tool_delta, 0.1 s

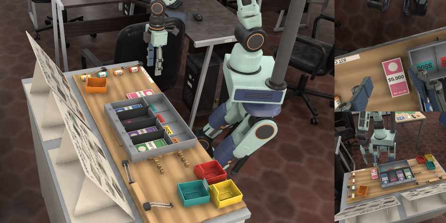R 10 943 1573, 0 100 0, 42 0 -91, 71. Base. Camera 1103, 4 60 80, 100 -7 0

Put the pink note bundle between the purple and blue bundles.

R500500522
